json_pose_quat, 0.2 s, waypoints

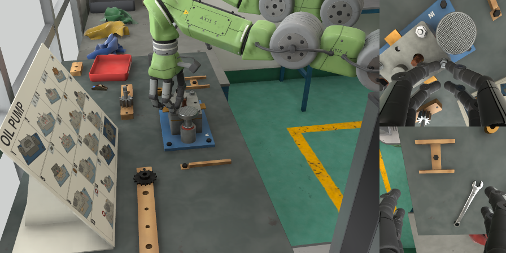R 444 -433 111, 0 0 -100, 100 1 0, 126, tips 18 -74 147, 18 74 146, -18 74 147, -18 -75 147. L 535 -74 91, 0 0 -100, 58 82 -1, 6, tips 18 11 146, 18 -11 146, -18 -10 146, -18 10 146. Base. Camera 584 834 606, -10 -84 -54, -99 12 -2
{"right": {"position": [0.444, -0.433, 0.111], "rotation": [0.001, -0.704, -0.710, 0.001], "gripper": 0.126, "thumb": [0.018, -0.074, 0.147], "index": [0.018, 0.074, 0.146], "middle": [-0.018, 0.074, 0.147], "ring": [-0.018, -0.075, 0.147]}, "left": {"position": [0.535, -0.074, 0.091], "rotation": [0.001, -0.302, -0.953, 0.002], "gripper": 0.006, "thumb": [0.018, 0.011, 0.146], "index": [0.018, -0.011, 0.146], "middle": [-0.018, -0.010, 0.146], "ring": [-0.018, 0.010, 0.146]}, "base": [0.000, 0.000, 0.000]}

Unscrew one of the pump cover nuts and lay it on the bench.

{"right": {"position": [0.444, -0.433, 0.112], "thumb": [0.018, -0.074, 0.146], "index": [0.018, 0.074, 0.147], "ring": [-0.018, -0.074, 0.147]}, "left": {"position": [0.528, -0.079, 0.091], "rotation": [-0.001, -0.505, -0.863, -0.001], "gripper": 0.000, "thumb": [0.018, 0.006, 0.146], "index": [0.018, -0.008, 0.147], "middle": [-0.018, -0.006, 0.146], "ring": [-0.018, 0.005, 0.146]}}
